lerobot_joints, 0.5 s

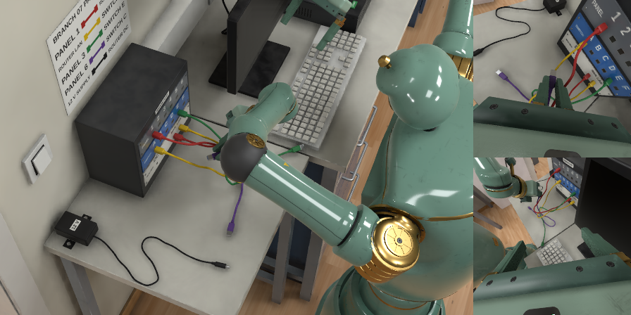R joints 7 103 13 120 -60 65 -60, 418 -277 307, 30 67 -67, 91 -41 0, 110. L joints 118 0 -117 100 -137 103 112, 501 29 152, 54 33 -77, 66 -74 14, 13. Torso joints 326. Base. Camera 72 947 1526, 23 -54 -81, -92 -40 1
{"right_j1.pos": 6.5, "right_j2.pos": 103.1, "right_j3.pos": 12.7, "right_j4.pos": 119.8, "right_j5.pos": -60.3, "right_j6.pos": 64.6, "right_j7.pos": -60.0, "right_grip.pos": 100, "left_j1.pos": 118.2, "left_j2.pos": 0.4, "left_j3.pos": -117.0, "left_j4.pos": 100.5, "left_j5.pos": -136.9, "left_j6.pos": 103.3, "left_j7.pos": 112.5, "left_grip.pos": 12, "t1.pos": 326.0, "forward.pos": 0.0, "left.pos": 0.0, "turn_left.pos": 0.0}

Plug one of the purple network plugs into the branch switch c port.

{"right_j1.pos": 6.4, "right_j2.pos": 103.2, "right_j3.pos": 12.8, "right_j4.pos": 119.7, "right_j5.pos": -60.2, "right_j6.pos": 64.6, "right_j7.pos": -60.0, "right_grip.pos": 100, "left_j1.pos": 116.4, "left_j2.pos": 4.7, "left_j3.pos": -117.4, "left_j4.pos": 95.9, "left_j5.pos": -137.3, "left_j6.pos": 83.8, "left_j7.pos": 87.0, "left_grip.pos": 0, "t1.pos": 326.0, "forward.pos": -0.1, "left.pos": 0.0, "turn_left.pos": 0.0}
